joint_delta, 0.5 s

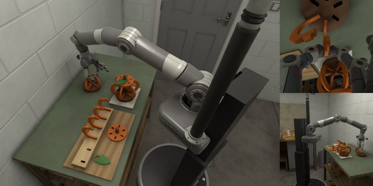R joints -26 64 -17 52 -16 93 62, 705 206 134, -19 -12 -98, 24 -97 7, 10, tips 0 -18 176, 30 95 177, 0 16 178, -30 94 176. Torso joints 860. Base. Camera -196 623 971, 50 -48 -72, -66 -75 4

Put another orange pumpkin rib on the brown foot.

R499493499500496509496511t500495500i500526484m500506500r500529481 B500500500
